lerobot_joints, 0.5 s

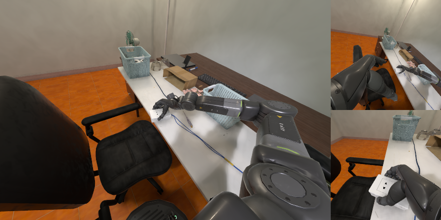R joints 73 74 -80 108 -113 29 -116, 536 -279 36, 10 56 -82, 98 -17 0, 68, tips 15 5 124, 21 88 125, 4 88 126, -13 86 122, -27 88 109. L joints 87 50 -7 123 -75 97 -89, 342 158 442, -10 -82 -56, -99 9 5, 96, tips 15 12 123, 21 -106 124, 4 -106 125, -13 -107 122, -28 -104 102. Torso joints 181. Camera 149 -47 515, 57 -43 -70, -53 -85 9
{"right_j1.pos": 73.3, "right_j2.pos": 74.1, "right_j3.pos": -80.1, "right_j4.pos": 107.8, "right_j5.pos": -112.9, "right_j6.pos": 29.1, "right_j7.pos": -116.3, "right_grip.pos": 71, "right_thumb_x.pos": 15.4, "right_thumb_y.pos": 4.9, "right_thumb_z.pos": 124.5, "right_index_x.pos": 20.8, "right_index_y.pos": 88.4, "right_index_z.pos": 125.4, "right_middle_x.pos": 3.8, "right_middle_y.pos": 87.8, "right_middle_z.pos": 125.5, "right_ring_x.pos": -12.7, "right_ring_y.pos": 86.5, "right_ring_z.pos": 121.8, "right_little_x.pos": -27.5, "right_little_y.pos": 88.3, "right_little_z.pos": 109.1, "left_j1.pos": 86.7, "left_j2.pos": 49.8, "left_j3.pos": -7.0, "left_j4.pos": 123.4, "left_j5.pos": -75.1, "left_j6.pos": 96.5, "left_j7.pos": -89.2, "left_grip.pos": 100, "left_thumb_x.pos": 15.0, "left_thumb_y.pos": 12.0, "left_thumb_z.pos": 123.1, "left_index_x.pos": 21.1, "left_index_y.pos": -105.6, "left_index_z.pos": 124.2, "left_middle_x.pos": 4.0, "left_middle_y.pos": -106.2, "left_middle_z.pos": 125.3, "left_ring_x.pos": -12.6, "left_ring_y.pos": -106.9, "left_ring_z.pos": 121.5, "left_little_x.pos": -28.1, "left_little_y.pos": -104.4, "left_little_z.pos": 102.2, "t1.pos": 181.1}

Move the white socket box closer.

{"right_j1.pos": 73.3, "right_j2.pos": 74.1, "right_j3.pos": -80.1, "right_j4.pos": 107.8, "right_j5.pos": -112.8, "right_j6.pos": 29.2, "right_j7.pos": -116.3, "right_grip.pos": 93, "right_thumb_x.pos": 15.4, "right_thumb_y.pos": -5.7, "right_thumb_z.pos": 124.5, "right_index_x.pos": 20.9, "right_index_y.pos": 98.8, "right_index_z.pos": 125.5, "right_middle_x.pos": 3.8, "right_middle_y.pos": 98.7, "right_middle_z.pos": 125.5, "right_ring_x.pos": -12.7, "right_ring_y.pos": 98.7, "right_ring_z.pos": 121.8, "right_little_x.pos": -28.1, "right_little_y.pos": 100.1, "right_little_z.pos": 105.0, "left_j1.pos": 86.7, "left_j2.pos": 49.8, "left_j3.pos": -7.0, "left_j4.pos": 123.4, "left_j5.pos": -75.1, "left_j6.pos": 96.5, "left_j7.pos": -89.1, "left_grip.pos": 100, "left_thumb_x.pos": 15.0, "left_thumb_y.pos": 12.0, "left_thumb_z.pos": 123.1, "left_index_x.pos": 21.1, "left_index_y.pos": -105.6, "left_index_z.pos": 124.2, "left_middle_x.pos": 4.0, "left_middle_y.pos": -106.2, "left_middle_z.pos": 125.3, "left_ring_x.pos": -12.6, "left_ring_y.pos": -106.9, "left_ring_z.pos": 121.5, "left_little_x.pos": -28.2, "left_little_y.pos": -104.4, "left_little_z.pos": 102.2, "t1.pos": 181.1}
